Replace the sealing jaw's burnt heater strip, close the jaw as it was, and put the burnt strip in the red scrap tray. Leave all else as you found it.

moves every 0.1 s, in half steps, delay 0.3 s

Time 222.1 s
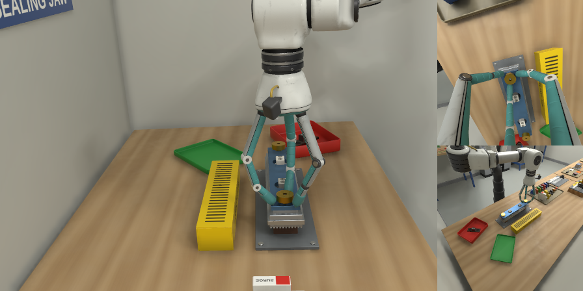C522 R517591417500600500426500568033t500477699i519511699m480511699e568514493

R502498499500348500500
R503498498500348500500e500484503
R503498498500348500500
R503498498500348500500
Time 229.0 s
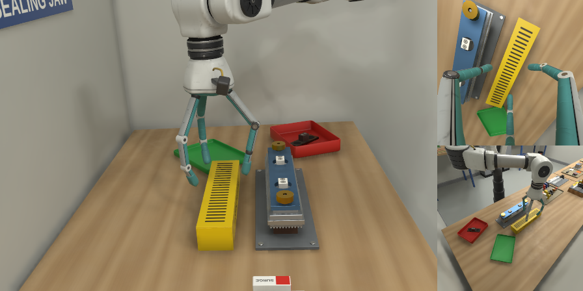C522 R489590444501600499402501517093t500447699i547527700m454526700e568511492

hold
hold
hold
hold
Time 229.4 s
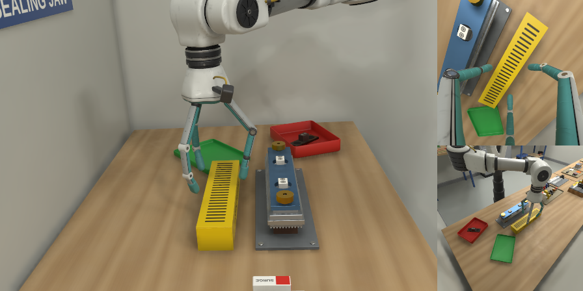C522 R488593445500600500400500508093t500447699i547527700m454526700e567512492

R502498496500502500500
R502498493
R501498492
R501496492
R502496493
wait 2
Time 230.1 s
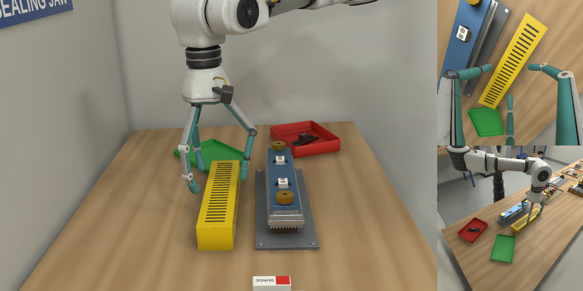C522 R488593444500600500400500509093t500447699i547527700m454526700e567512492

hold
R500516497
R500534497
R503552498
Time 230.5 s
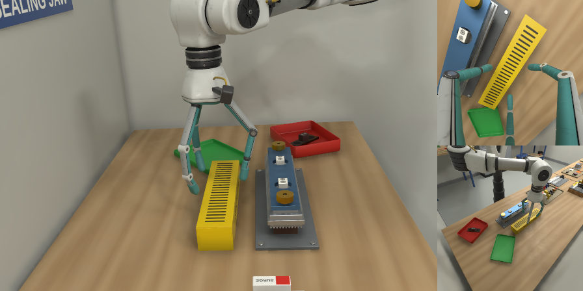C522 R488593444500600500400500509093t500447699i547527700m454526700e567512491

R503556498
R502544499
R502530499e499512496
R500514497e498502497
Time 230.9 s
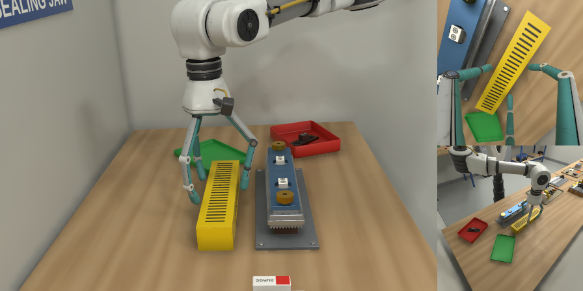C522 R488599444500600500400500509093t500447699i547527700m454526700e567515491

hold
hold
Rt500503500i498499500m502499500
Rt500509500i493496500m507496500
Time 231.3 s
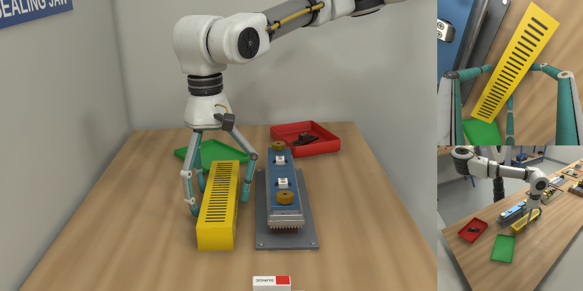C522 R488604444500600500400500509093t500447699i547527700m454526700e567517490

Rt500512500i490494500m510494500
Rt500510500i490494500m510494500
Rt500499500i496498500m501500500
Ri496497500m498500500
Rt500503500i498498500m503497500
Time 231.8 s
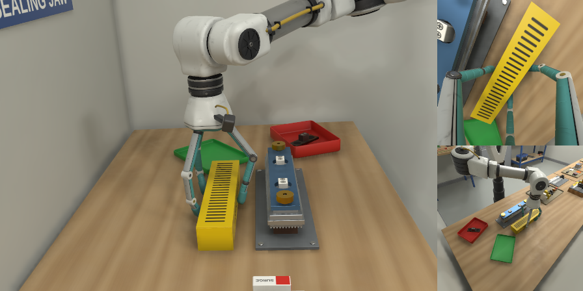C522 R488604443500600500400500509079t500455699i541523700m460523700e567517490

Rt500509499i492495498m509494498
R502496499t500511499i490493498m513493498
R502486499i490493498m509493498
R502478499t500511499i493492499
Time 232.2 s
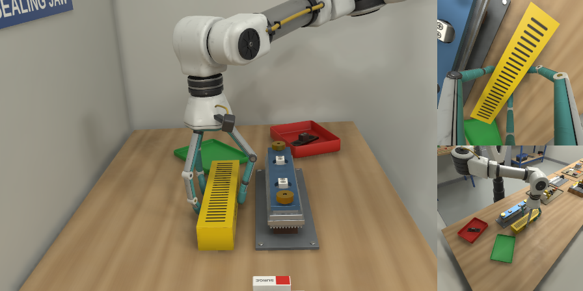C522 R488604443500600500400500509075t500455699i537522700m462522700e567517490

R503470498i495492499m503492499
R503472498i496492499
R503476498
Ri497491499m503492499
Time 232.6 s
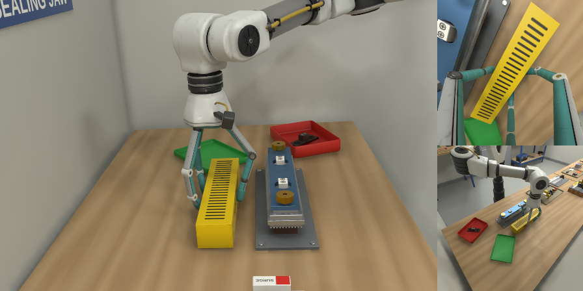C522 R488602444500600500400500509067t500456699i532521699m468521699e567517490

R502490499
hold
Ri498492499m502492499
hold
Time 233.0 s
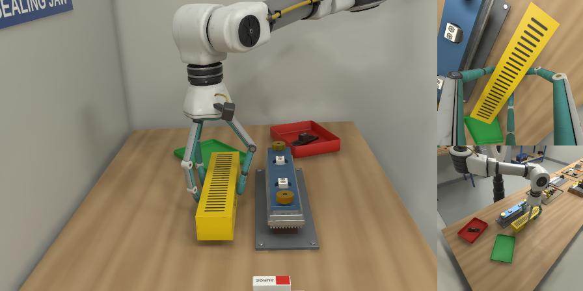C522 R488599444500600500400500509067t500455699i532521699m468521699e567515491

R502496496i498491499m501492499
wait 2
R513480498
R526460498
R546430501
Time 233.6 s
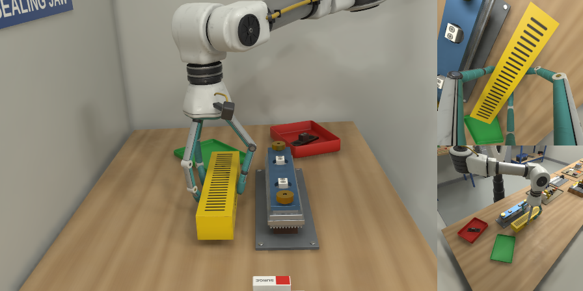C522 R488599444500600500400500509068t500455699i532520699m468520699e567515491

R563412500
R576408501
R583416500502498499500e546462548
R587436500e546468545
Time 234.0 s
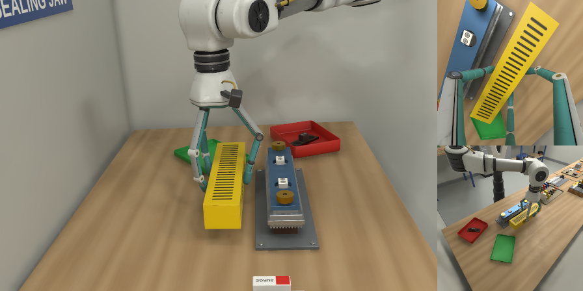C522 R493592444500600500400500509068t500455699i532520699m468520699e569513493

R587456500e551480544
R579484498e545494536
R564502499e540504530
R542514499e527506520
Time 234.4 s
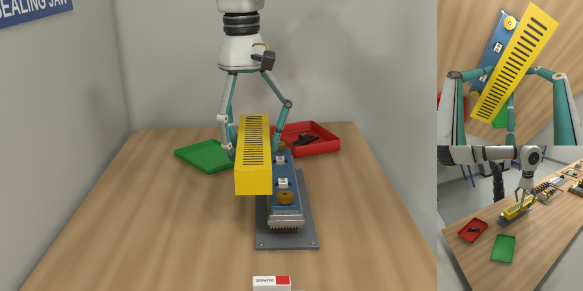C522 R506580444499600500400499508068t500455699i532520699m468520699e576507502

R520516497
R506512498
hold
R500502497
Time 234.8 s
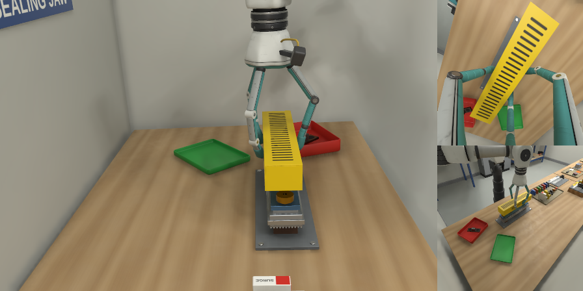C522 R516580445500600500400500508068t500455699i532520699m468520699e583506507

hold
hold
hold
R503510498
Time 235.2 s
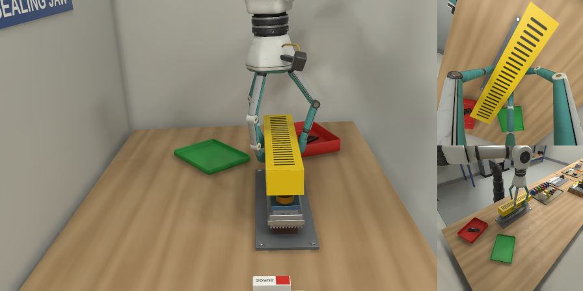C522 R516582445500600500400500508068t500455699i532520699m468520699e583507507

R503524498
R503538498
R502540499
R500534497
R500526497
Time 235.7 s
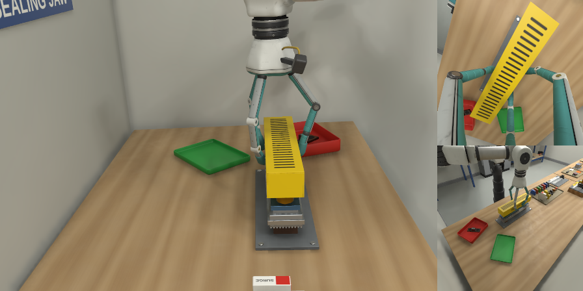C522 R516583445500600500400500508068t500455699i532520699m468520699e583508507

R503520498
R503516498
R503510498
R500506497
